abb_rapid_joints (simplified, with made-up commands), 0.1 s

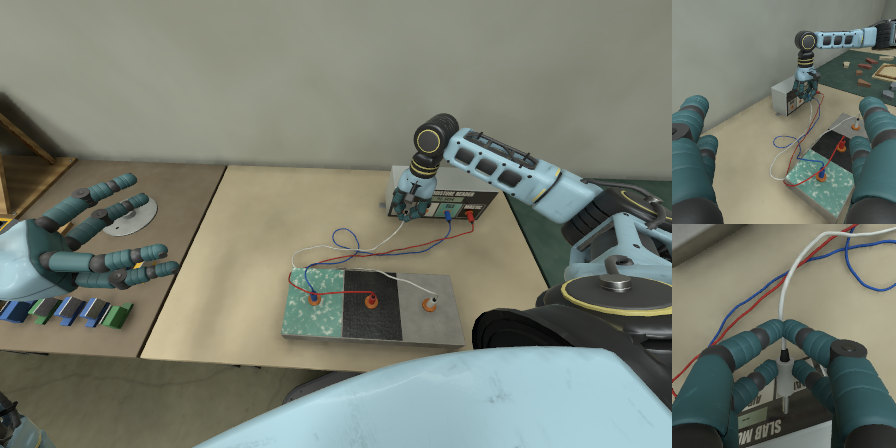R joints 39 66 -44 103 77 -93 -13, 436 -340 143, -7 8 -99, 74 67 0, 0, tips 19 -6 131, 19 5 132, -19 13 130, -19 -11 130. L joints 4 20 22 139 -80 86 -124, 373 140 402, 30 -94 -16, -95 -30 -4, 112, tips 19 66 131, 19 -66 131, -19 -66 131, -19 66 131. Torso joints 781. Base. Camera 121 -26 651, 55 -20 -81, -34 -94 0
T_ROB_R: MoveAbsJ [39.4,65.6,-43.9,102.5,77.0,-93.5,-13.5], v10, fine, tool0;
T_ROB_R: g_MoveTo 0.0;
T_ROB_R: Set_thumb [19.3,-6.3,131.2];
T_ROB_R: Set_index [18.6,4.9,132.3];
T_ROB_R: Set_middle [-18.6,13.0,130.2];
T_ROB_R: Set_ring [-18.6,-11.5,130.3];
T_ROB_L: MoveAbsJ [3.7,20.5,22.2,138.5,-80.0,86.1,-124.4], v10, fine, tool0;
T_ROB_L: g_MoveTo 111.7;
T_ROB_L: Set_thumb [18.6,66.1,131.0];
T_ROB_L: Set_index [18.6,-66.1,131.0];
T_ROB_L: Set_middle [-18.6,-66.1,131.0];
T_ROB_L: Set_ring [-18.6,66.2,131.0];
Set_torso [780.7];
Set_base [0.0,0.0,0.0];

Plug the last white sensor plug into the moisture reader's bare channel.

T_ROB_R: MoveAbsJ [36.2,66.4,-46.0,100.5,75.6,-89.5,-27.4], v200, fine, tool0;
T_ROB_R: g_MoveTo 0.5;
T_ROB_R: Set_thumb [18.9,28.1,104.4];
T_ROB_R: Set_index [18.6,-42.6,83.0];
T_ROB_R: Set_middle [-18.6,-31.6,91.7];
T_ROB_R: Set_ring [-18.6,32.8,90.9];
Set_base [-0.1,0.1,0.0];
